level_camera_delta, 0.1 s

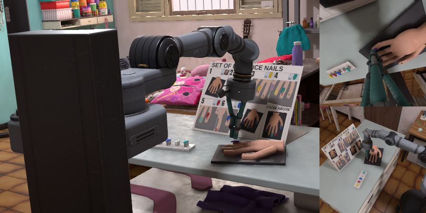R 230 520 1723, -15 99 4, 96 16 -25, 2. Base. Camera 577, -1 23 97, 100 7 0

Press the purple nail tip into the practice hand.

R500507500500500500498
